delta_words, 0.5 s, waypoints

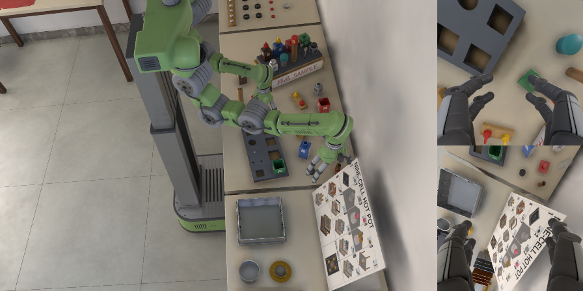R 253 1279 766, 0 100 0, 89 0 46, 126, tips 18 -74 147, 18 74 147, -18 74 147, -18 -74 147. L 47 1542 1262, 0 100 -2, -64 1 77, 58, tips 18 37 146, 18 -37 146, -18 -37 146, -18 37 146. Base. Camera 1612, -9 82 57, 99 11 0

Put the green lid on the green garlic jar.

R right 0 tipaway 0 L left 9 down 11 away 58 cw 12 open 1t500500500r500500500 B500500500
